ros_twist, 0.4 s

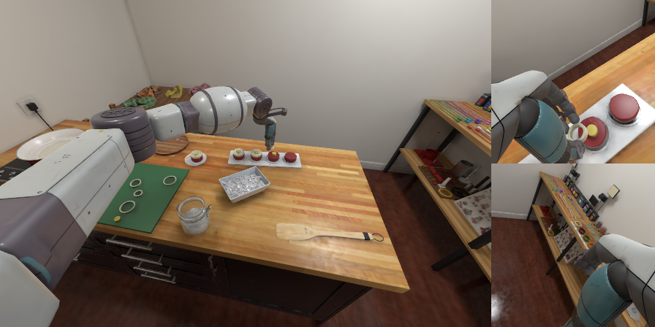R 422 -585 1307, 0 0 -100, 69 -72 0, 119, tips 21 -14 152, 30 130 154, 6 130 155. L 894 54 999, -19 -11 -97, -98 8 18, 24, tips 21 -36 153, 30 -84 154, 6 -76 154. Base. Head 12 41. Camera 149 17 1525, 74 15 -66, 20 -98 0

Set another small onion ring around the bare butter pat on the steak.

right_twist: {linear: {x: 0.000, y: 0.000, z: 0.000}, angular: {x: 0.00, y: 0.00, z: 0.00}}
right_gripper: {position: 0.119}
right_thumb: {thumb_x: 0.000, thumb_y: 0.000, thumb_z: 0.000}
right_index: {index_x: 0.000, index_y: 0.000, index_z: 0.000}
right_middle: {middle_x: 0.000, middle_y: 0.000, middle_z: 0.000}
left_twist: {linear: {x: 0.016, y: -0.038, z: -0.046}, angular: {x: 0.00, y: 0.02, z: 0.00}}
left_gripper: {position: 0.020}
left_thumb: {thumb_x: 0.000, thumb_y: 0.000, thumb_z: 0.000}
left_index: {index_x: 0.000, index_y: 0.000, index_z: 0.000}
left_middle: {middle_x: 0.000, middle_y: 0.000, middle_z: 0.000}
cmd_vel: {linear: {x: 0.000, y: 0.000}, angular: {z: 0.000}}
head: {pan: 0.00, tilt: 0.00}
